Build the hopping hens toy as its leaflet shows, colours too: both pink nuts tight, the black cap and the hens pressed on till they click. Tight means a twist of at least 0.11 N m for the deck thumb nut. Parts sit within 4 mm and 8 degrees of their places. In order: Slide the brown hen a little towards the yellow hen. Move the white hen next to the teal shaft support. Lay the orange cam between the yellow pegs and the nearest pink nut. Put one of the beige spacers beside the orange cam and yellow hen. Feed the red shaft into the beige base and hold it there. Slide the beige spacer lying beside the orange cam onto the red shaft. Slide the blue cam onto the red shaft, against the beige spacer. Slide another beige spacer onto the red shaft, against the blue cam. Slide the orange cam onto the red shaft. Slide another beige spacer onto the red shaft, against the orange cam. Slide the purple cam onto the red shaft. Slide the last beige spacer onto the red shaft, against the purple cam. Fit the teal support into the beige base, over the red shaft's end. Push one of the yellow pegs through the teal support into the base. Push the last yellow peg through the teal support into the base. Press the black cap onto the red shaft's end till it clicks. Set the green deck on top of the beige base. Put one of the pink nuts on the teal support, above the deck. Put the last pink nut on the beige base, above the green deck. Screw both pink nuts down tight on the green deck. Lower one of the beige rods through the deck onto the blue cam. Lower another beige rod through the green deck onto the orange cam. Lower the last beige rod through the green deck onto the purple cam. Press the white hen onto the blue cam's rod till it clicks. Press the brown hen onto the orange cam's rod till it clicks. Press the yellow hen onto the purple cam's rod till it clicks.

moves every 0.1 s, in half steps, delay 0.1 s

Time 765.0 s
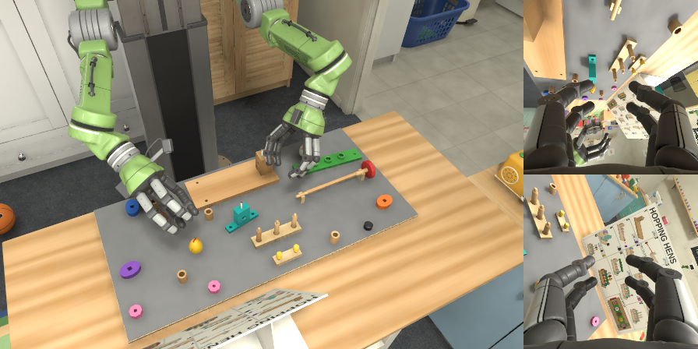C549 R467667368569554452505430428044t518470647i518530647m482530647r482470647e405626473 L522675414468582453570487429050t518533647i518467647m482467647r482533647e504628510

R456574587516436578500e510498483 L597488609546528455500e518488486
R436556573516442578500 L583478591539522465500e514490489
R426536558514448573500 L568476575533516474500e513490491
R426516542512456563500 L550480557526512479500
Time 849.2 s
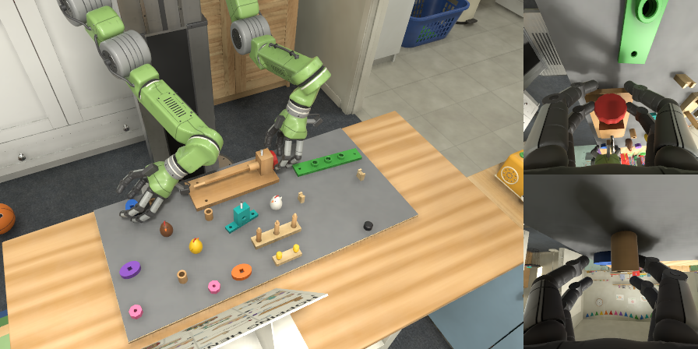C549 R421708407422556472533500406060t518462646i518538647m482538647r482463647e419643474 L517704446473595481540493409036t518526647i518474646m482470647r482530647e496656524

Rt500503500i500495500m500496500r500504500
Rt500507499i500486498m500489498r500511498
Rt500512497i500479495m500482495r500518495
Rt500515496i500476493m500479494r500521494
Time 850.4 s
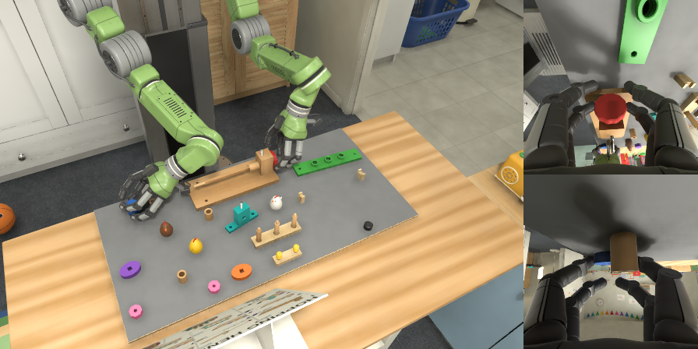C549 R421708407421556473532500405043t518471647i518530646m482517644r482483644e420643474 L517704446473595481540493409036t518526647i518474646m482470647r482530647e496656524

R504456502505498489500t500508498i500489498m500501500r500499500
R510440503509498476500t500511497i500485496m500495498r500505498
R519442507515498460500t500513497i500481495m500491497r500509497
R525456508519498451500t500513497i500480495m500491497r500509497
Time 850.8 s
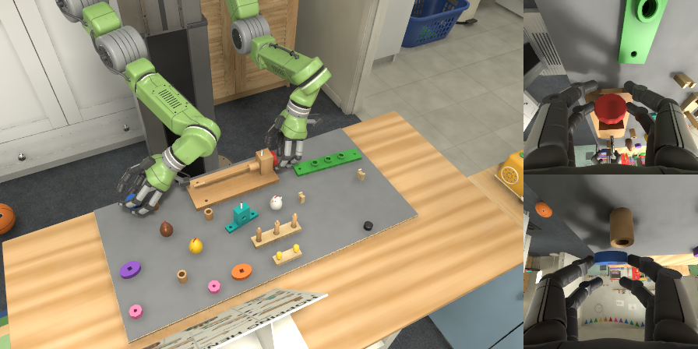C549 R423701408427563474533500406043t518471646i518530647m482519645r482481645e416640476 L517704446473594481540493409036t518526647i518474646m482470647r482530647e496656524

R528472507521496448500i500481496m500495499r500505499
R529486505522496446500t500510498i500484497m500501501r500499501
R529494505522498446500t500508498i500488497m500506502r500494502
R531500506523498447500t500506499i500490498m500508503r500492503e484500501 Le500498500
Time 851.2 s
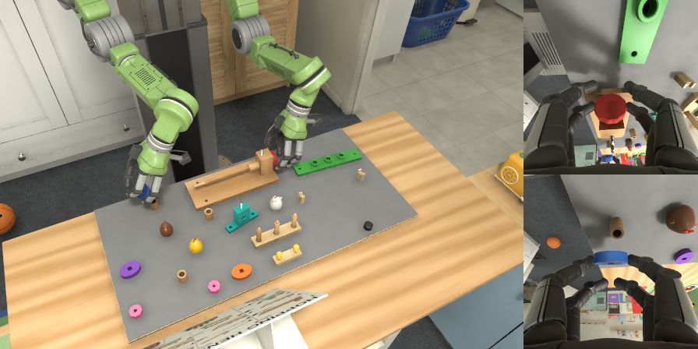C549 R429696409456588483536501407043t518471647i518530647m482512643r482488643e410635480 L517704446473594481540493409036t518526647i518474646m482470647r482530647e496656524

R531506506523496447500t500505499i500492498m500508502r500492502
R531508506523496447500t500504499i500493499m500507502r500494502
R531508508523496447500i500494499r500495501
R533512509525496448500t500507499i500491499m500500499r500500499
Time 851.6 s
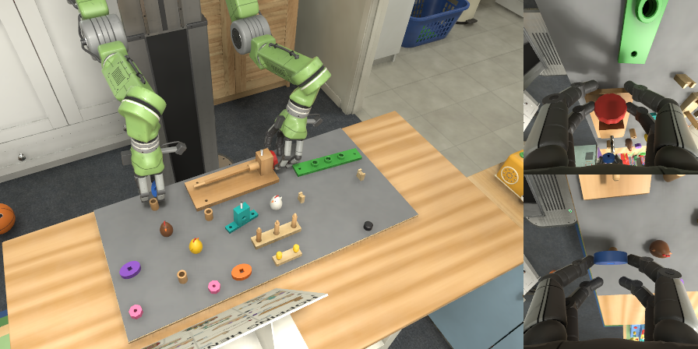C549 R437697411492600498539501408044t518470647i518530647m482521645r482479645e407635480 L517704446473595481540493409036t518526647i518474646m482470647r482530647e496656524

R536516508525496448500t500510498i500486497m500493498r500506498
R536518508525496448500t500513496i500482495m500489496r500511496
R537522511524496450500t500512497m500492498r500508498
R532528511520496459500t500510498i500485497m500498500r500502500
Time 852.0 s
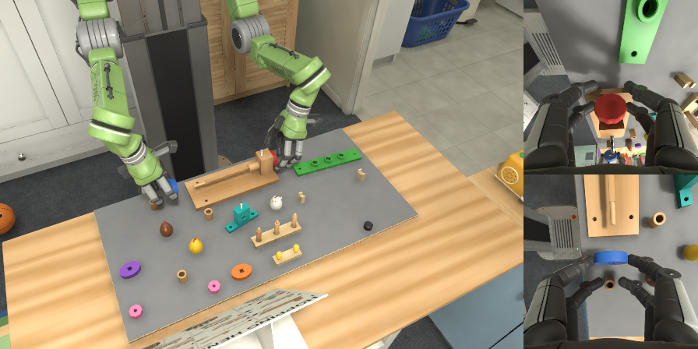C549 R446700413529594516542502409043t518471647i518530647m482517644r482483644e405635476 L517704446473595481540493409036t518526647i518474646m482470647r482530647e496656524

R524530509513498473500t500507499i500488498m500505502r500495502
R516524508508500484500t500505499i500492499m500508503r500492503
R509514504m500507502r500493502
Rt500504499i500493499m500506501r500494501
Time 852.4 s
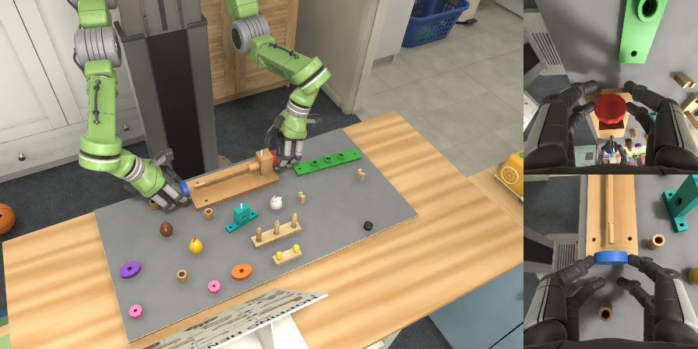C549 R452705414548583526545502411044t518471647i518530647m482518645r482482645e405638472 L517704446473595481540493409036t518526647i518474646m482470647r482530647e496656524

R499500502498500499500i500494499
Rm500503500
Rt500506499i500492498m500499500r500501500
Ri500491498
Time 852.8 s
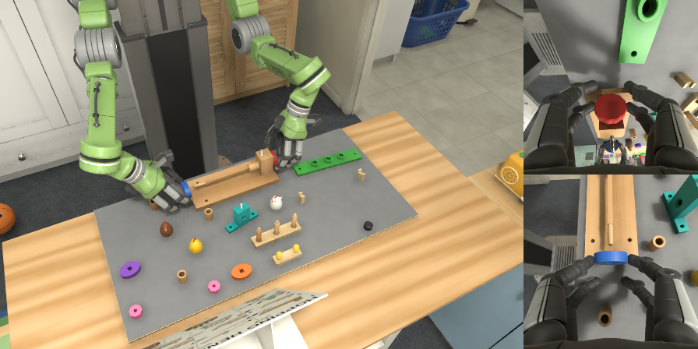C549 R452706414550583526544502410044t518471647i518531647m482523646r482477646e405638472 L517704446473595481540493409036t518526647i518474646m482470647r482530647e496656524

R505498504t500507498i500490497m500496499r500504499
R513498511501500498500i500490498m500498499r500502499
R520498514501502498500t500506498i500491498
R520498514i500492498m500501500r500499500
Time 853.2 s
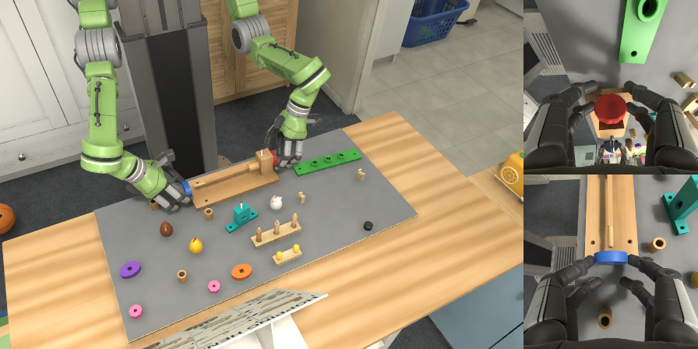C549 R453706415550583526544502410043t518471647i518530647m482521645r482479645e405638472 L517704446473595481540493409036t518526647i518474646m482470647r482530647e496656524

R521498512500500500500
R523498513t500507499i500490498m500499500r500501500
R525498512t500508499i500488498m500497500r500503500
R524498514t500508498
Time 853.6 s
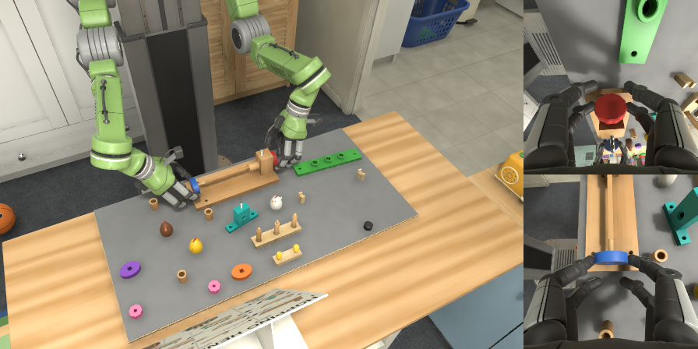C549 R458706418550583526544502410044t518471646i518530647m482521645r482479645e406638474 L517704446473595481540493409036t518526647i518474646m482470647r482530647e496656524

R523498513t500508498
R521498512t500507498i500490498m500501500r500499500
R527500517t500505499i500492499m500504501r500497501
R536500522r500496501
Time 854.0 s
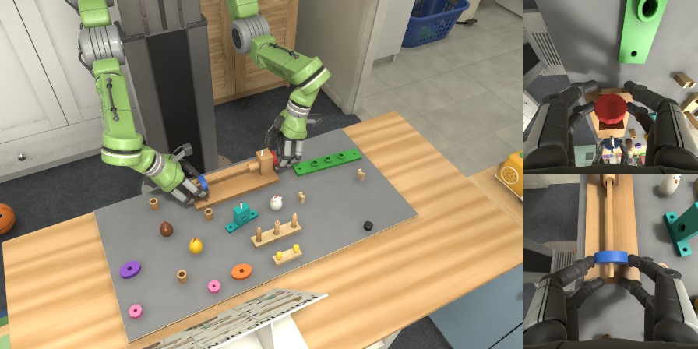C549 R463705420550583526544502410043t518471647i518530647m482518645r482482645e407638475 L517704446473595481540493409036t518526647i518474646m482470647r482530647e496656524

R551500527
R562500532i500491498m500501500r500499500
R569500537t500507499i500489498m500498500r500503499
R569500537t500508498i500487497m500496499r500505498
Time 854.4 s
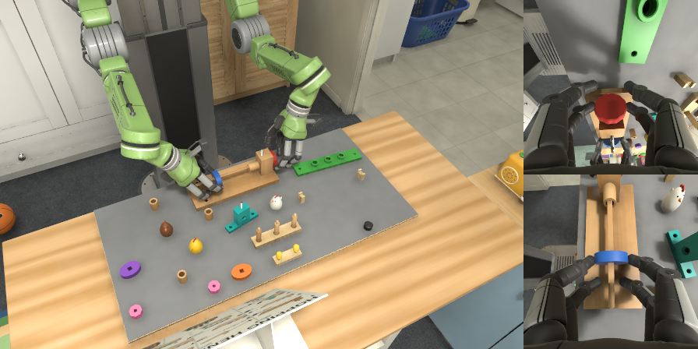C549 R473705425550583526544502410044t518471647i518531647m482520645r482479646e408639476 L517704446473595481540493409036t518526647i518474646m482470647r482530647e496656524

R563500535t500509497i500486496m500496499
R553500528t500508498i500487497m500499500r500502500
R539498521t500506499i500490498m500505502r500497501
R526498515t500505499i500492498m500507502r500495501
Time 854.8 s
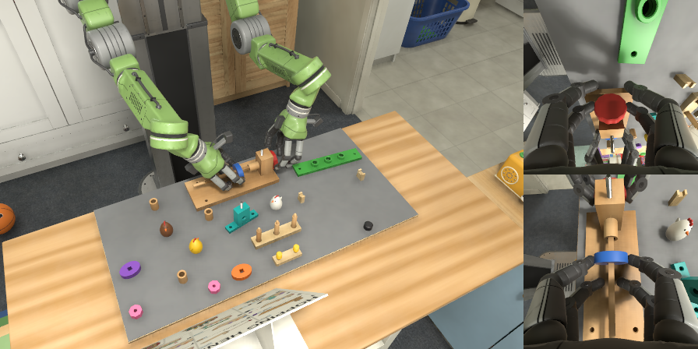C549 R486706431550583526544502410043t518471646i518530647m482516644r482483644e411639477 L517704446473595481540493409036t518526647i518474646m482470647r482530647e496656524

R514500509r500496501
R506500505m500503501
Rt500508498i500489498m500499500r500502500
Rt500511497i500485496m500494498r500507498
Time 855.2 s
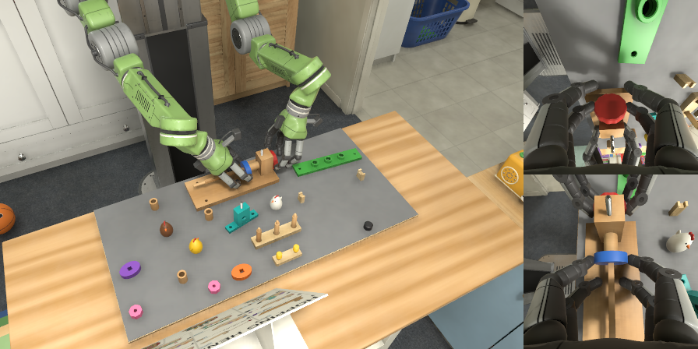C549 R490705433550583526544502410044t518471647i518530647m482520645r482479645e413639477 L517704446473595481540493409036t518526647i518474646m482470647r482530647e496656524

Rt500510498i500486497m500495499r500506499
Rt500509498m500497500r500503499
Rt500506499i500490499m500504502r500497501
Rt500503499i500495499m500502500r500498500
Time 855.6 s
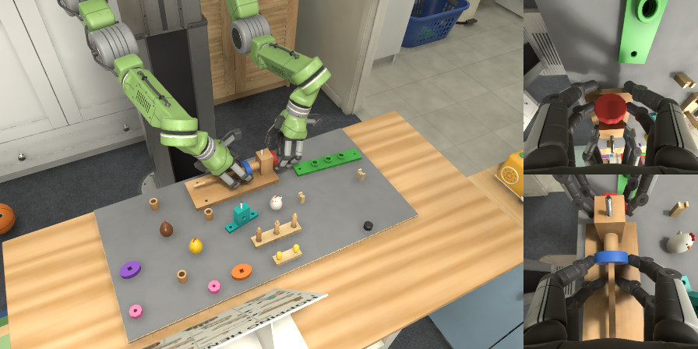C549 R491706433550582526544502410043t518471647i518530647m482516644r482484644e413639477 L517704446473595481540493409036t518526647i518474646m482470647r482530647e496656524

Rt500501500i500499500m500500499r500500499
Rt500499500i500501500m500500499r500500499
Rt500499500i500501500m500501500r500499500
Rt500498500i500502500m500503501r500497501
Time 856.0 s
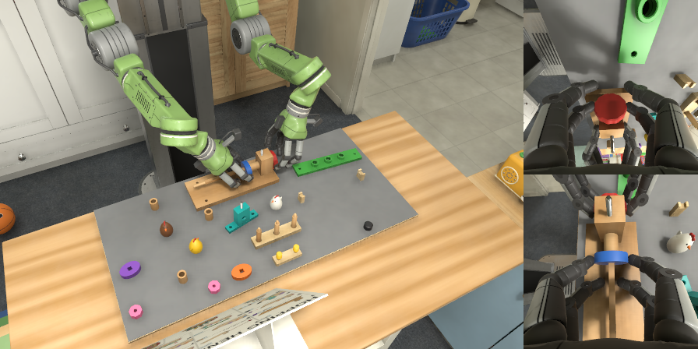C549 R491706433550582526544502410046t518470647i518532647m482517643r482483644e413639477 L517704446473595481540493409036t518526647i518474646m482470647r482530647e496656524

Rt500497500i500502500m500504501r500497501
Rt500492500i500508500m500515502r500485502
Rm500519502r500483502
Rt500496500i500504500m500521502r500485502
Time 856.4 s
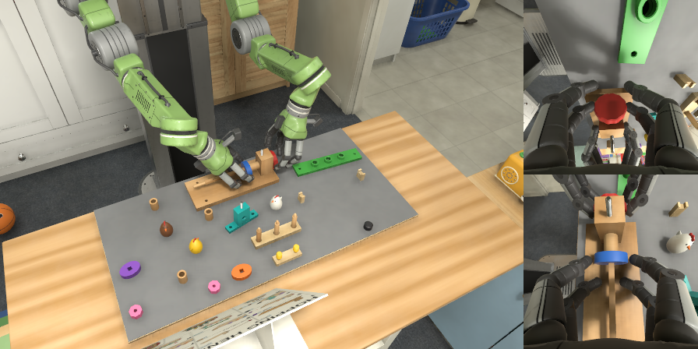C549 R491705433550582526544502410056t518464647i518536647m482524645r482474645e413639477 L517704446473595481540493409036t518526647i518474646m482470647r482530647e496656524

Rm500518502
Ri500499499m500515501r500496500
Rm500512501
hold
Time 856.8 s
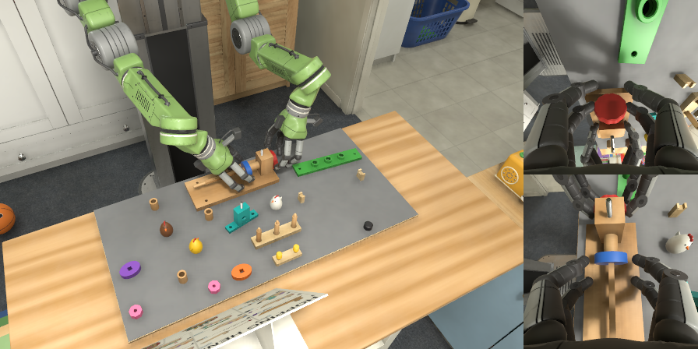C549 R491705433550582526544501410060t518462647i518538647m482540646r482463647e412639477 L517704446473595481540493409036t518526647i518474646m482470647r482530647e496656524

Rr500499500
Rm500504501
Rm500503501
Rm500502501
R499494502t500506500i500494500m500496500r500506500
R498476504t500511500i500489500m500489500r500511500
R485458495497500507500t500512500i500488500r500512500
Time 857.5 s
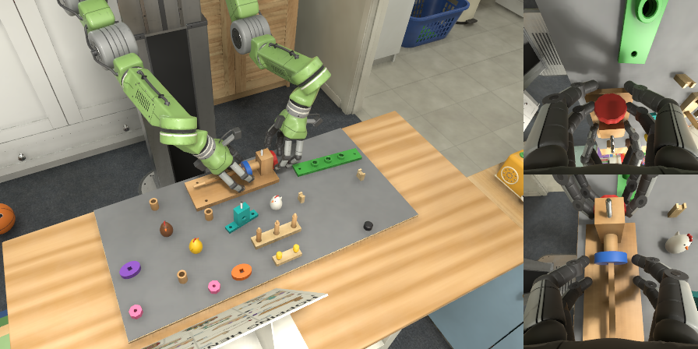C549 R490705433550583526544501410058t518463647i518537646m482543647r482463647e412639477 L517704446473595481540493409036t518526647i518474646m482470647r482530647e496656524

R461448484490502520500t500505500i500495500m500488500r500505500
R435460473484504534500t500504500i500495500m500490500r500505500
R415480464479506548500m500495500e497492505 Le501498498
R404498460477506553500i500499500m500499500r500501500e501502503
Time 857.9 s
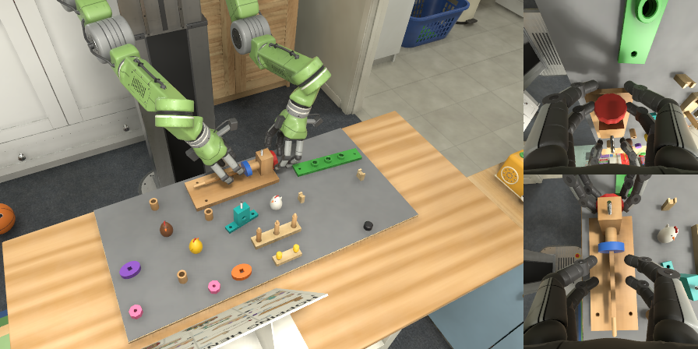C549 R483696430540590520542501409038t518474647i518527646m482529647r482473647e411634479 L517704446473594481540493409036t518526647i518474646m482470647r482530647e496656524

R402504455476506555500t500506498i500493498m500493498r500508498
R401508457476506555500t500500499i500499500m500497500r500501500
R401508457476506555500t500499500m500498500
R405512459477506553500r500497501
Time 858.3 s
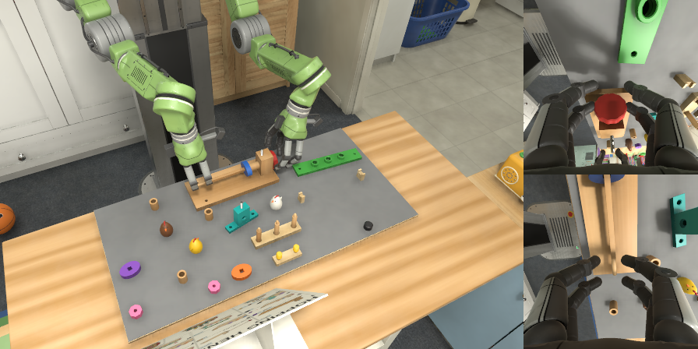C549 R462697421505600503538501407028t518478646i518522645m482523646r482479646e411634479 L517704446473595481540493409036t518526647i518474646m482470647r482530647e496656524

R413518460478506550500
R432528470484504539500
R458534482491502524500
R478530494494500513500
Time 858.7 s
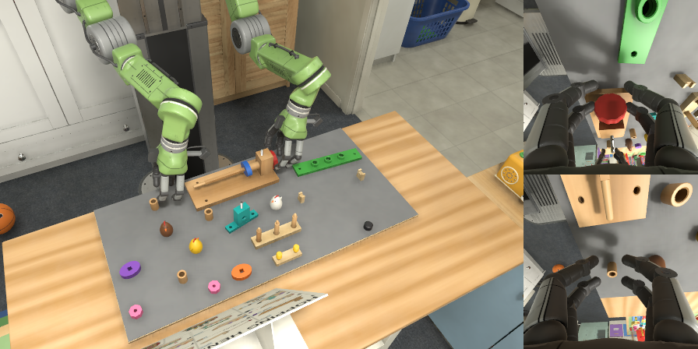C549 R444701412472596490534500406032t518476646i518524646m482524646r482476647e412636478 L517704446473595481540493409036t518526647i518474646m482470647r482530647e496656524

R490516497
R496506500
hold
R499500502
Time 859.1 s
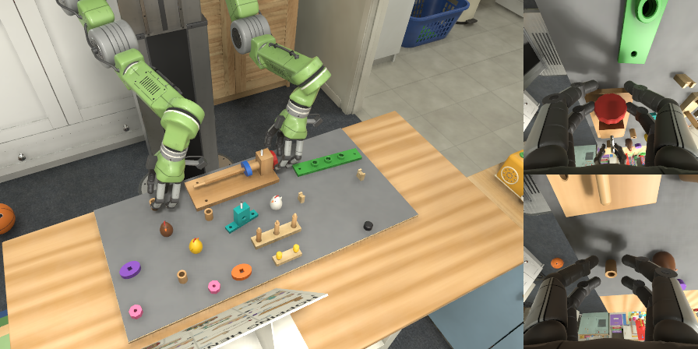C549 R441705411467594488534500406032t518476646i518524646m482524646r482476647e413638478 L517704446473595481540493409036t518526647i518474646m482470647r482530647e496656524

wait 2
R499510502
R497520501499500502500
R497522501
R499514502500500500500
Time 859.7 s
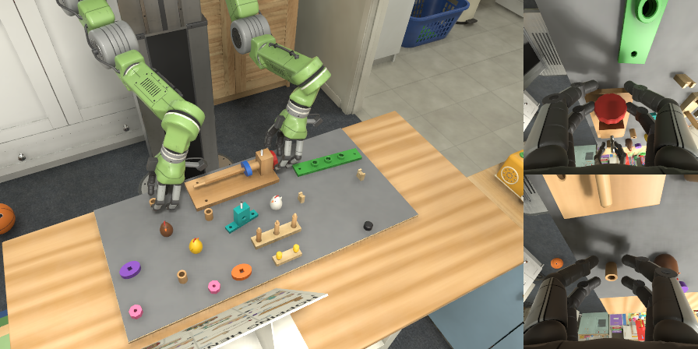C549 R441707411466593488534500406032t518476646i518524646m482524646r482476647e413638477 L517704446473595481540493409036t518526647i518474646m482470647r482530647e496656524

R499506502
R499502502
hold
hold
Rt500505500i500496500m500495500r500505500
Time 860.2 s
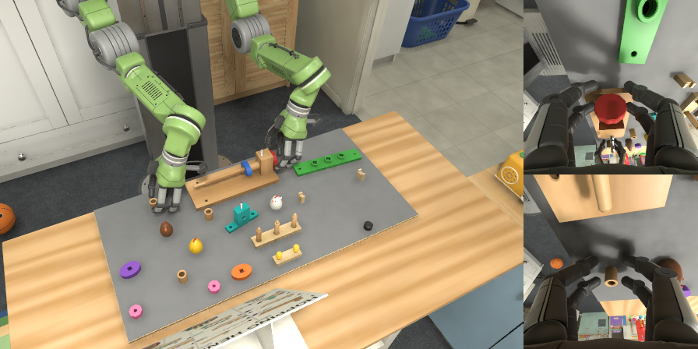C549 R441709411466593488534500406032t518476646i518524646m482524646r482476647e413639477 L517704446473595481540493409036t518526647i518474646m482470647r482530647e496656524

hold
Rt500505500i500496500r500505500
Rt500505500i500495500m500495500r500505500
Rt500505500m500495500r500505500
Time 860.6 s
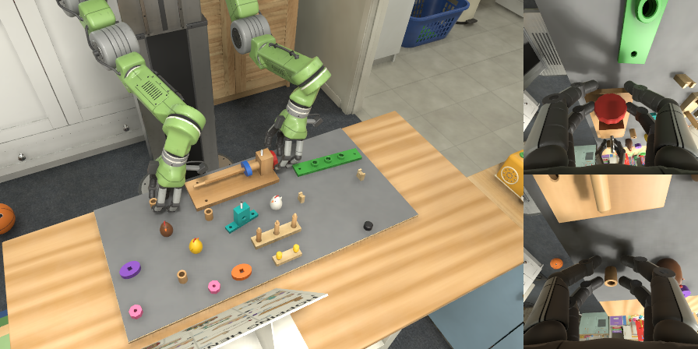C549 R441709411466593488534500406024t518481646i518521646m482519646r482481647e413639477 L517704446473595481540493409036t518526647i518474646m482470647r482530647e496656524

Rt500505500i500495500r500505500
Rt500505500i500495500m500500499r500501500
Rt500504500i500495500m500501500
Rt500505500i500495500r500500499
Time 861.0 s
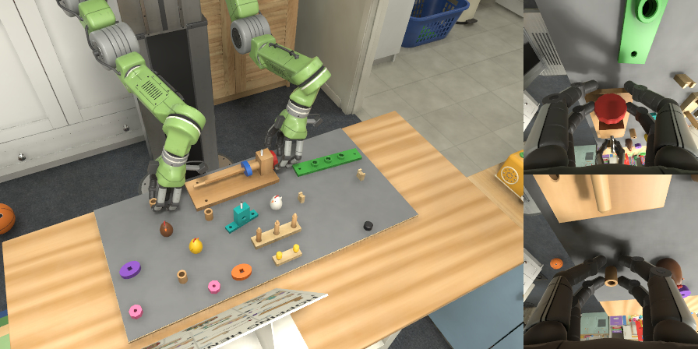C549 R441709411466593488534500406014t518488646i518518647m482518647r482483647e413639477 L517704446473595481540493409036t518526647i518474646m482470647r482530647e496656524

Rt500505500i500494500
Rt500505500i500494500
Rt500505500i500494499
Ri500493499
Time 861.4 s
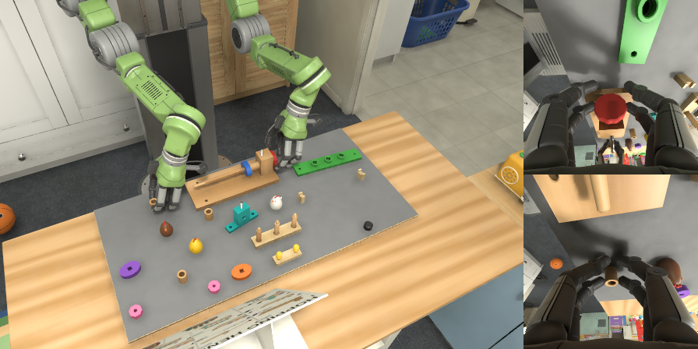C549 R441709411466593488533500406005t518493646i518514647m482519647r482483646e413639477 L517704446473595481540493409036t518526647i518474646m482470647r482530647e496656524

Ri500493499
Ri500494500
Ri500494500
Ri500497499m500498500r500501500
Rt500505498i500493496m500492498r500506498
